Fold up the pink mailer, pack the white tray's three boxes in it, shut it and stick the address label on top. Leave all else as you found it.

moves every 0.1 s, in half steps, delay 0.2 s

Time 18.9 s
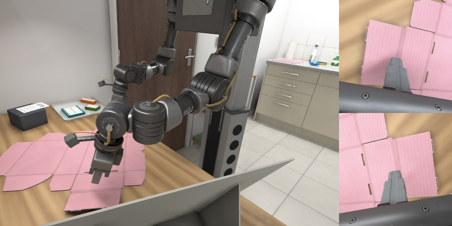C523 R438605462472595483480511597002e494554537 L455605361468595507487489598000e534545397

R493514529506500490540 L502512478499500487540
R493512529506500490540 L502512478496498488540
R493512529508500488540 L501512479496498488540
R492512531508502488500 L502512478498498489530
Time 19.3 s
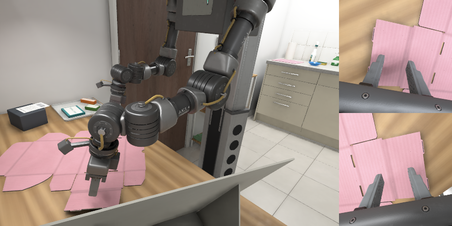C523 R437607467479597487481509598059e497554535 L455607357476597506486491599055e531542391

R492514528506502487500 L503514481499500487500
R495522518505502489500 L501522487500500488500
R500530504504500491500 L500530496500500488500
R502532497 L501536503
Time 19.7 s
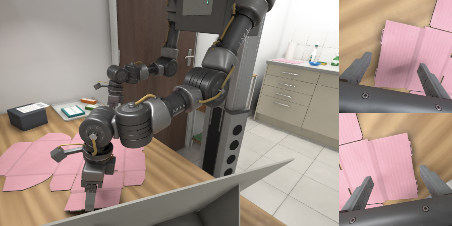C523 R436610472487599491483507598085e499554532 L456610353484599504485493599085e528538387

R502530489 L498534511
R504520479 L497524524
R506508468 L494510532
R506498473 L494500527
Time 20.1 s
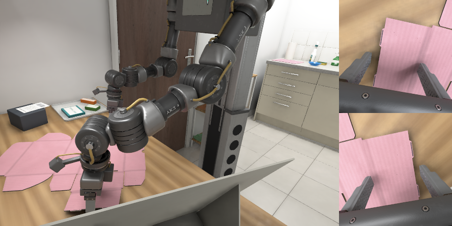C523 R436616471489599492483506598085e498554529 L455617355487599504484494599085e525536386

R503496485 L499496513
R503486485 L498484518
R504474479 L497472524
R506464473 L495464530
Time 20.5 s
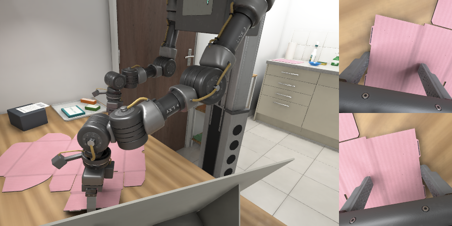C523 R437615468489599494483504599088e496554528 L455615357487599503484495599087e526538388

R507462467494498501482 L495464534503502502482
R505464466490498508500 L493472533505502510500
R506466468485498516500 L494478527507502519460
R506472473482496521469 L498486522507504526465
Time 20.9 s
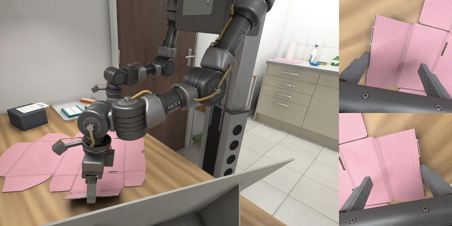C523 R437608465487599494483504599076e494553528 L454607361485599502484496599080e528541392

R505476482483496523460 L500480512506502528460
R503488495486498517463 L502490504505502522469
R501500506491498511500 L500500496
L498506492501502506500
